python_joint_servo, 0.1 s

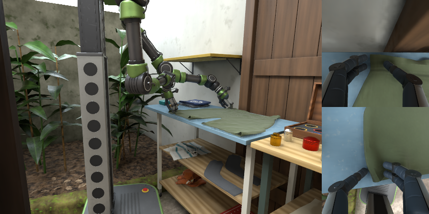R joints -55 0 99 21 -67 117, 347 165 819, 30 2 -95, 32 -95 8, 35, tips 0 -26 145, 12 25 146, -12 26 146. L joints 1 30 52 39 -47 73, 780 207 822, 55 21 -81, 28 -96 -6, 36, tips 0 27 146, 12 -26 146, -12 -26 147. Torso joints 654. Base. Camera 54 -1101 1073, 16 97 -18, 99 -17 0
right.servo_j([-0.960, 0.006, 1.724, 0.370, -1.164, 2.040])
right.gripper.move(0.035)
right.move_thumb(0.000, -0.026, 0.145)
right.move_index(0.012, 0.025, 0.146)
right.move_middle(-0.012, 0.026, 0.146)
left.servo_j([0.013, 0.527, 0.906, 0.688, -0.823, 1.267])
left.gripper.move(0.036)
left.move_thumb(0.000, 0.027, 0.146)
left.move_index(0.012, -0.026, 0.146)
left.move_middle(-0.012, -0.026, 0.147)
torso.move(0.654)
base.move(0.000, 0.000, 0.000)

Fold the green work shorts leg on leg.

right.servo_j([-0.958, 0.006, 1.717, 0.369, -1.159, 2.037])
right.gripper.move(0.037)
right.move_thumb(0.000, -0.028, 0.146)
right.move_index(0.012, 0.026, 0.147)
right.move_middle(-0.012, 0.026, 0.147)
left.servo_j([0.008, 0.526, 0.907, 0.671, -0.813, 1.282])
left.move_index(0.012, -0.027, 0.147)
